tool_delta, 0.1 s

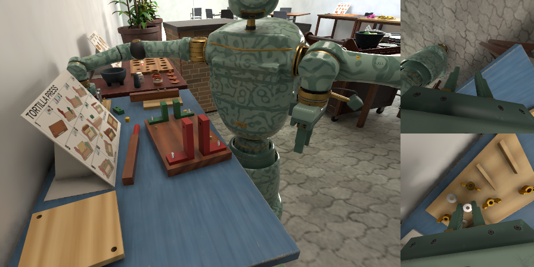R -559 463 1038, 0 100 0, 24 0 97, 20. L 257 340 505, 0 100 0, -65 0 -76, 36. Base. Camera 483, -2 51 86, 100 3 0

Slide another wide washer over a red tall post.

R500500498500500500497 L500500500 B500500500
